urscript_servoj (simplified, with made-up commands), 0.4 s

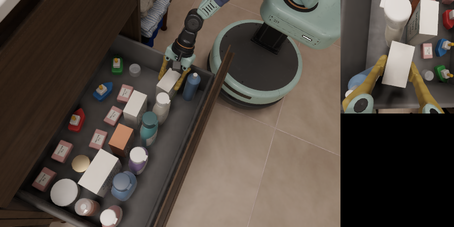R joints 37 70 72 44 23 -76, 450 -218 139, 44 0 -90, 1 -100 0, 47. Torso joints 327. Camera 848 -41 915, -36 -13 -93, -54 84 9
servoj([0.6447, 1.2214, 1.2525, 0.7624, 0.3994, -1.3250])
rq_move(135)
set_torso([0.327])

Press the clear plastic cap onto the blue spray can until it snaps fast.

servoj([0.6458, 1.1949, 1.2700, 0.7476, 0.4061, -1.3105])
rq_move(87)
